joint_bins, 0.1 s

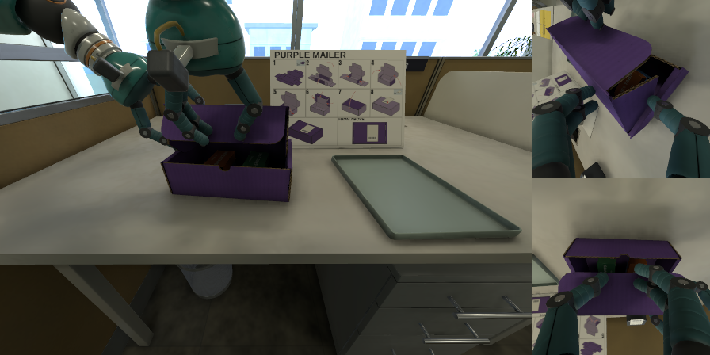R joints 105 26 -73 107 63 -96 12, 452 67 141, 39 0 -92, 1 100 1, 35, tips 0 -27 145, 12 26 146, -12 25 146. L joints 79 68 -60 87 123 -60 -51, 548 157 120, 1 -70 -72, -27 69 -67, 71, tips 0 46 146, 12 -43 147, -12 -41 147. Torso joints 420. Base. Head 0 32. Camera 190 0 224, 85 0 -53, 0 -100 0

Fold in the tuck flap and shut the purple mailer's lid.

128 128 128 128 128 128 128 72 128 128 128 128 128 128 128 128 128 131 121 127 120 120 126 117 110 128 129 128 128 128 128 128 127 128 128 128 128 128 128 128
